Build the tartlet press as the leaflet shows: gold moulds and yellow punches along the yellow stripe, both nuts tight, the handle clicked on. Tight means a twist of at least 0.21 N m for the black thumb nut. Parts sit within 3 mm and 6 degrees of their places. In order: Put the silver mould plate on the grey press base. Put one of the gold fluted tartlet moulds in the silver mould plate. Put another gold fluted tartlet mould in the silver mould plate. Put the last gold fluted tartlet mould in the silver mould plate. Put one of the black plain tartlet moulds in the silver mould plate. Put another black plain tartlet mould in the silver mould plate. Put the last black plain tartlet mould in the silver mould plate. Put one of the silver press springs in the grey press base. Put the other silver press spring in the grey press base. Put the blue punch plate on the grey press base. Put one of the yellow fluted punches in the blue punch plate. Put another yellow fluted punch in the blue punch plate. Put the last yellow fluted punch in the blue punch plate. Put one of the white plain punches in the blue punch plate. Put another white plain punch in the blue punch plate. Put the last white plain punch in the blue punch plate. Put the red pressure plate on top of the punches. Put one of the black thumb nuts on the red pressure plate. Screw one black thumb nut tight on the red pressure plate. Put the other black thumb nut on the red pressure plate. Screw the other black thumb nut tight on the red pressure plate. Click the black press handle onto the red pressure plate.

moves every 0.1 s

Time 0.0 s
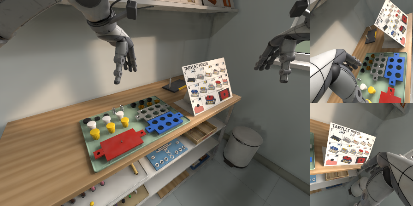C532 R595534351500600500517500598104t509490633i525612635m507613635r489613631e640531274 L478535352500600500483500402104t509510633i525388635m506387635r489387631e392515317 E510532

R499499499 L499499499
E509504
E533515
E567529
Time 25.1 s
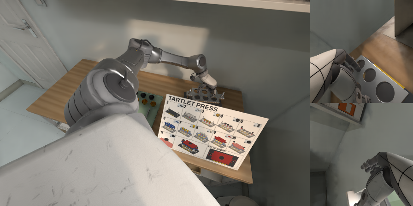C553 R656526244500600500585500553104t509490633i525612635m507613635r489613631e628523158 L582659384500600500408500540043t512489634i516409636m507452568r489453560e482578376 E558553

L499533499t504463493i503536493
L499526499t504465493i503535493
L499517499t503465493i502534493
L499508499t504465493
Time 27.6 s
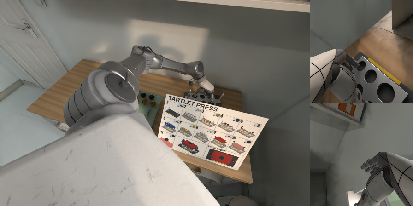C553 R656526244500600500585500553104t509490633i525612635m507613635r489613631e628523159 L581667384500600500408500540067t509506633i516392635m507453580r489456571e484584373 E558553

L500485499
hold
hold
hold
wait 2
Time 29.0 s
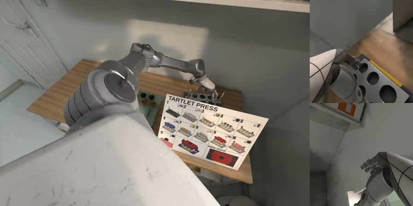C553 R656526244500600500585500553104t509490633i525612635m507613635r489613631e628523159 L582663384500600500408500540104t509510633i526388635m507389636r489456571e484582374 E558553

L499496499t500498500i500502500m500502499
L498485499t501495501i500505501m500506500
L497471499t501492501i500508500m500509500
L493458498500501500500t501491500i500509500m500510500
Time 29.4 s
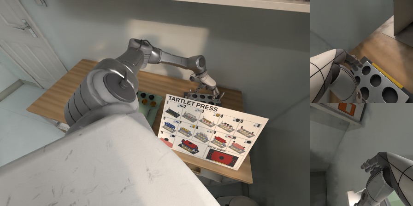C553 R656526244500600500585500553104t509490633i525612635m507613635r489613631e628523158 L581658384500600500408500540094t510505634i525394636m507395635r489456571e482578376 E558553

L486451498500502500500t502490500i500510500m500511500
L472456497500503500500t502490500i500510500m500511500
L460467496499505500500t502490500i500510500m500511500
L451486495499506500500t502490500i500510500m500505500
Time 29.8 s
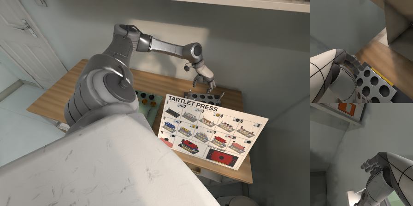C553 R656526244500600500585500553104t509490633i525612635m507613635r489613631e628523159 L568640383500600501411500545064t512490634i525409636m507410635r489456571e469566379 E558553

L447503495499506500500t501496500i500504500m500505500
L446513495499506500500t501496500i500504500
L446517495499506501500t500497500i500502500m500502500
L446518494499507501500t501486499i500508499m500506499r500500498
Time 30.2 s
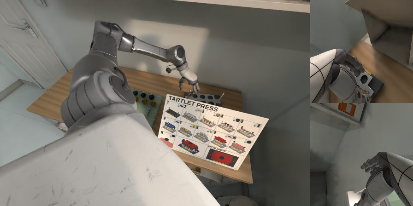C553 R656526245500600500585500553104t509490633i525612635m507613635r489613631e629523159 L546645381500600501415500552054t513484634i525414636m507414635r489456571e452562377 E558553

L447517494499507500500t500499500i500501500m500501500r500501500
L447517494499506500500
L447518494500506501500r500500501
L447518495500506501500
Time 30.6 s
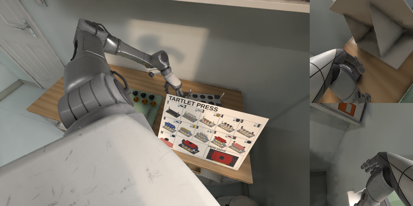C553 R656526245500600500585500553104t509490633i525612635m507613635r489613631e629523159 L524653380500600500420500560053t513484634i525415636m507415635r489457571e438560373 E558553

L448517495500506501500
L448517495500506500500
L449517495500506500500
L459519495500505501500
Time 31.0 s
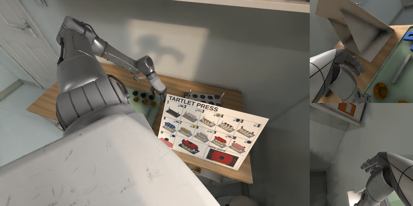C553 R656526245500600500585500553104t509490633i525612635m507613635r489613631e629523159 L503660378501600500425500567053t513484634i525415636m507415635r489456571e428557368 E558553

L472518496500504501500
L485512497
hold
hold
